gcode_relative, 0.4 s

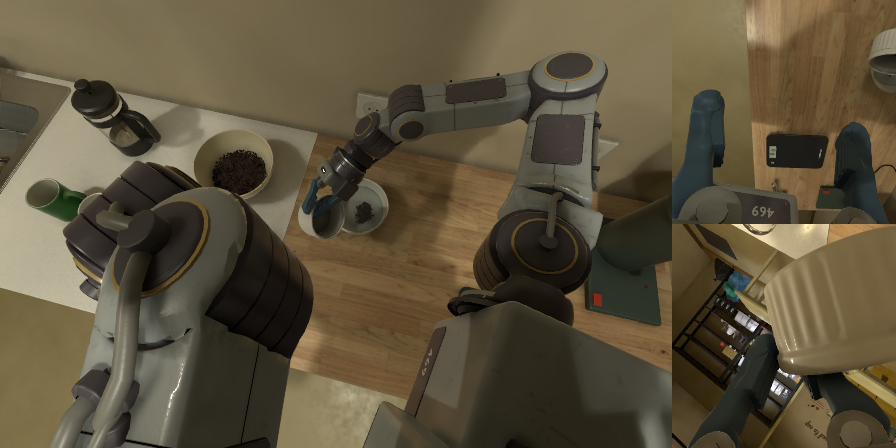R 338 -257 219, 34 75 -56, -66 -23 -71, 4. L 305 -60 438, 0 0 -100, 0 -100 0, 72. Base. Camera 185 -50 789, 16 -32 -93, -90 -44 0

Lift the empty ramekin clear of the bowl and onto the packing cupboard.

T1 G91 G1 X24.3 Y24.2 Z-28.2 A3.0 B16.1 C-2.0 S0.1
